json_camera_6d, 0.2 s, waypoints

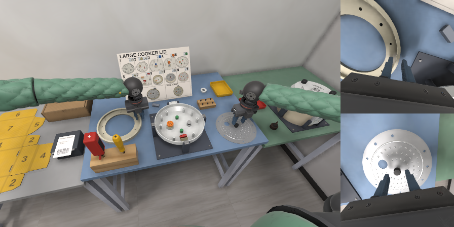R 360 43 824, 0 67 75, 98 -16 15, 42. L -168 19 858, 0 67 74, 96 -21 19, 24. Base. Head -10 48. Camera 689, 0 -67 -74
{"right": {"position": [0.360, 0.043, 0.824], "rotation": [-0.219, -0.728, 0.650, 0.976, -0.162, 0.146], "gripper": 0.042}, "left": {"position": [-0.168, 0.019, 0.858], "rotation": [-0.285, -0.713, 0.641, 0.959, -0.214, 0.189], "gripper": 0.024}, "base": [0.000, 0.000, 0.000], "head": [-0.169, 0.831]}

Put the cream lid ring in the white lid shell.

{"right": {"position": [0.360, 0.043, 0.824], "rotation": [-0.219, -0.728, 0.650, 0.976, -0.162, 0.147], "gripper": 0.042}, "left": {"position": [-0.168, 0.026, 0.865], "rotation": [-0.285, -0.713, 0.641, 0.959, -0.214, 0.188], "gripper": 0.024}, "base": [0.000, 0.000, 0.000], "head": [-0.170, 0.830]}
